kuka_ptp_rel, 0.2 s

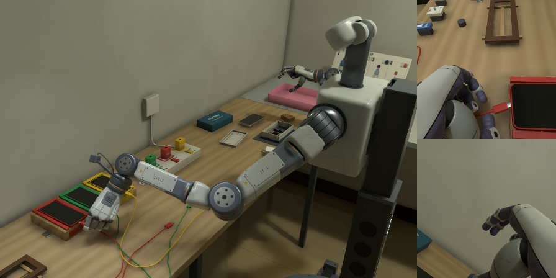R joints -21 42 53 114 90 -48 -32, 458 -521 221, 70 11 -70, 70 10 71, 69, tips 15 5 124, 23 88 126, 6 89 125, -10 40 66, -22 40 59. L joints 38 47 -19 66 11 -84 115, 611 636 39, 46 9 -88, 36 -93 9, 8, tips 17 -30 106, 18 -63 108, 7 -43 75, -10 -40 66, -22 -39 59. Torso joints 655. Base. Camera -246 1421 894, 45 -78 -44, -85 -52 5

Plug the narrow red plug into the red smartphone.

R: GRIP(68.5)
L: PTP_REL {A1 -0.03, A2 -0.47, A3 -0.36, A4 -1.15, A5 -0.31, A6 1.03, A7 -0.27}
L: GRIP(8.0)
